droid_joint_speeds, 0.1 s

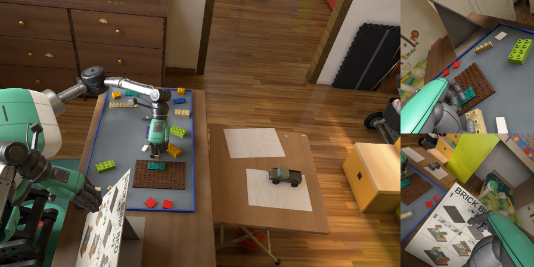R joints 160 62 -67 118 -75 112 -120, 423 -206 1033, 0 0 -100, 100 0 0, 96, tips 15 -12 123, 21 106 124, 4 106 125, -13 107 122, -28 104 102. L joints 126 50 -82 86 123 -82 -52, 608 156 824, 0 0 -100, 1 100 0, 22, tips 16 -21 106, 17 -72 108, 6 -43 74, -10 -40 66, -22 -39 59. Torso joints 25. Base. Camera 648 -717 1821, 10 70 -71, 99 -3 11

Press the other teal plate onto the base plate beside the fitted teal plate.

[-0.02, 0.02, -0.01, 0.02, 0.00, -0.02, 0.00, 0.00, 0.000, 0.000, 0.000, 0.000, 0.000, 0.000, 0.000, 0.000, 0.000, 0.000, 0.000, 0.000, 0.000, 0.000, 0.000, 0.15, 0.58, -0.18, 0.19, 0.21, -0.18, -0.34, 0.77, 0.000, 0.000, 0.000, 0.000, 0.000, 0.000, 0.000, 0.000, 0.000, 0.000, 0.000, 0.000, 0.000, 0.000, 0.000, 0.006, 0.000, 0.000, 0.00]
